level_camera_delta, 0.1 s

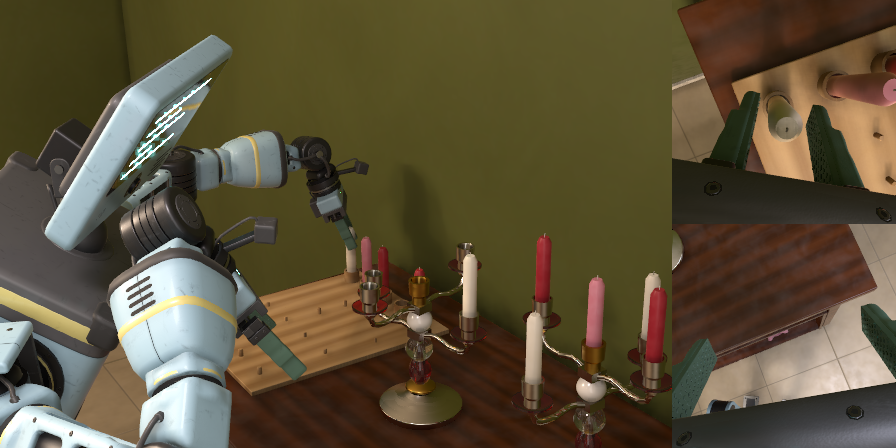R -93 574 1077, 54 82 20, 34 0 -94, 110. L -4 824 2000, 37 93 -1, -3 0 -100, 37. Base. Camera 928, -2 37 93, 100 4 0

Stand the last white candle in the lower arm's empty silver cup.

L500500500500500500475 B500500500
